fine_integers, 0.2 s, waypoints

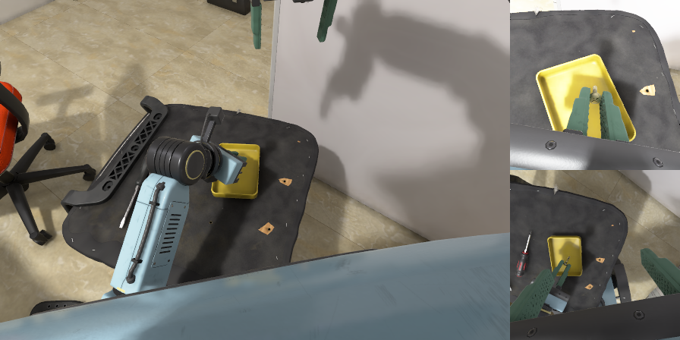R 521 -156 843, 0 0 -100, 0 -100 0, 110. L 428 -33 618, 45 -48 -75, -73 -68 0, 14. Camera 89 -13 1110, 52 -9 -85, -18 -98 0
52077,-15591,84320,-31414,-1,-5,11000,42780,-3331,61813,24773,-10803,9393,1417

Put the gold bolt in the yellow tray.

52071,-15578,84322,-31415,-3,-5,11000,42728,-2512,61212,24769,-10806,9391,14
